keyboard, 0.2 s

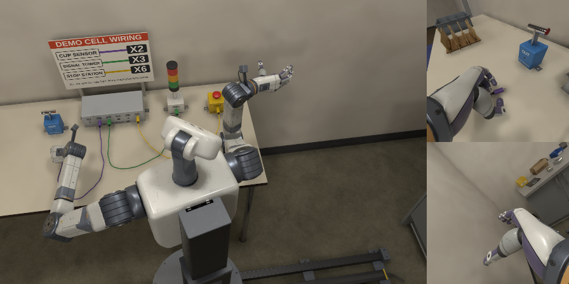R 244 1146 1171, 29 14 95, 96 -4 -29, 96, tips 15 -12 123, 21 106 124, 4 106 125, -13 107 122, -28 104 102. L -642 1600 1078, 2 89 45, 100 0 -5, 20, tips 16 -23 107, 17 -71 108, 7 -44 74, -10 -41 66, -21 -39 60. Base. Camera 1647, 1 81 58, 100 -1 0

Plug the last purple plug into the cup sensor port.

L> a7 f10 x4 thumb 1 -4 -2 index 0 4 -1 middle 0 0 -1 ring 0 0 -2 little 0 -1 -1
